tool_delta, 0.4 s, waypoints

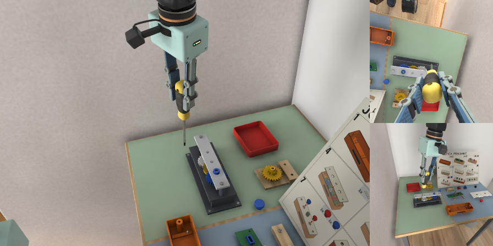R -36 395 564, -4 99 13, -66 -13 74, 31. Base. Camera 652, -5 64 77, 100 7 0

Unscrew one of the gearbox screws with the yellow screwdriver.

R475506492505499595495 B500500500
